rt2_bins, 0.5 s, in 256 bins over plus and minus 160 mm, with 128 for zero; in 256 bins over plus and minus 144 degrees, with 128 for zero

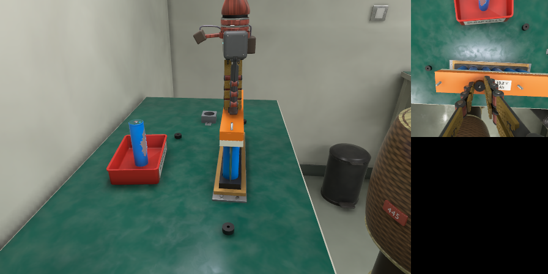R 512 -255 199, -1 0 -100, -25 -97 0, 23. Base. Camera 725 379 444, -19 -87 -45, -98 22 -1

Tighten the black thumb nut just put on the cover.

0 128 128 127 128 128 128 189 128 128 128
